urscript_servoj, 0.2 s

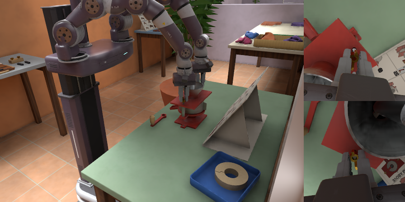R joints -26 52 24 68 0 37 -96, 489 19 164, 0 0 -100, 84 54 0, 15. L joints 2 46 29 74 1 31 121, 514 200 167, 2 -1 -100, 84 54 1, 15. Torso joints 838. Base. Camera 803 -874 622, -43 79 -44, 89 46 -4
servoj([-0.4513, 0.9056, 0.4128, 1.1866, -0.0010, 0.6379, -1.6836]) # right
rq_move(214) # right
servoj([0.0287, 0.7952, 0.5003, 1.2866, 0.0155, 0.5402, 2.1052]) # left
rq_move(213) # left
set_torso([0.838])
set_base([0.000, 0.000, 0.0000])

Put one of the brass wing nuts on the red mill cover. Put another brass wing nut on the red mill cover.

servoj([-0.4517, 0.9021, 0.4140, 1.1899, 0.0013, 0.6373, -1.6850]) # right
rq_move(255) # right
servoj([0.0321, 0.7823, 0.5052, 1.2986, 0.0197, 0.5349, 2.0982]) # left
rq_move(255) # left
set_base([0.000, 0.000, 0.0002])
